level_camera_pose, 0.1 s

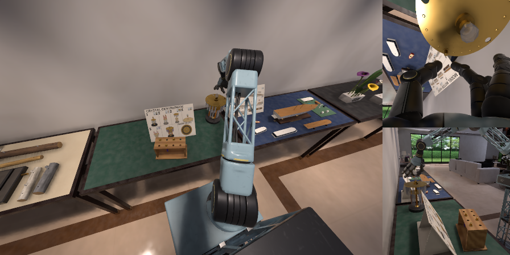R 310 643 1001, 27 93 25, -58 -5 81, 19, tips 0 -21 176, 30 111 167, 0 21 179, -30 111 167. Base. Head -22 48. Camera 964, 0 74 67, 100 0 0
R578661500527593525442495581019t500500500i500500500m500500500r500500500 B500500500 E500500

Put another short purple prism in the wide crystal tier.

R571653494525593527435495576030t500493500i500512491m500504500r500511491
